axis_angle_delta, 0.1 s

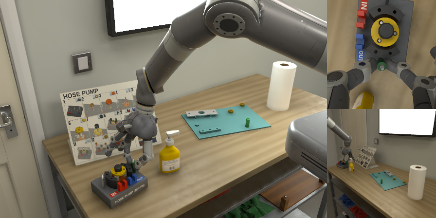R 484 450 912, -6 27 -96, 94 34 4, 11, tips 0 -19 175, 30 94 176, 0 16 177, -30 103 173. Base. Camera -308 716 1535, 80 -38 -46, -44 -90 -1

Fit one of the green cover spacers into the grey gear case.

position: 0.0 0.0 0.2; gripper: 1.5; thumb: 0.0 -0.2 0.0; index: 0.0 0.0 0.0; middle: 0.0 0.3 0.0; ring: 0.0 -0.1 0.0
base: 0.0 0.0 0.0
